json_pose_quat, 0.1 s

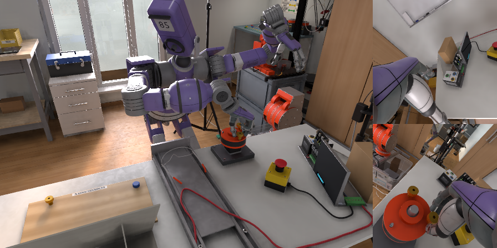R 494 79 136, 0 -1 -100, 13 99 -1, 29, tips 16 25 125, 24 68 125, 7 69 125, -10 40 66. L 379 372 335, 0 0 -100, -94 -34 0, 96, tips 15 12 123, 21 -106 124, 4 -106 125, -13 -107 122. Base. Camera 1212 -469 688, -79 35 -50, 41 91 -1
{"right": {"position": [0.494, 0.079, 0.136], "rotation": [0.001, 0.067, 0.998, -0.004], "gripper": 0.029, "thumb": [0.016, 0.025, 0.125], "index": [0.024, 0.068, 0.125], "middle": [0.007, 0.069, 0.125], "ring": [-0.010, 0.040, 0.066]}, "left": {"position": [0.379, 0.372, 0.335], "rotation": [0.001, 0.818, -0.575, -0.001], "gripper": 0.096, "thumb": [0.015, 0.012, 0.123], "index": [0.021, -0.106, 0.124], "middle": [0.004, -0.106, 0.125], "ring": [-0.013, -0.107, 0.122]}, "base": [0.000, 0.000, 0.000]}

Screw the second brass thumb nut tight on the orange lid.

{"right": {"position": [0.494, 0.080, 0.136], "rotation": [0.002, -0.172, 0.985, -0.004], "gripper": 0.028, "thumb": [0.016, 0.026, 0.125], "middle": [0.007, 0.067, 0.125]}, "left": {"position": [0.380, 0.372, 0.335]}}
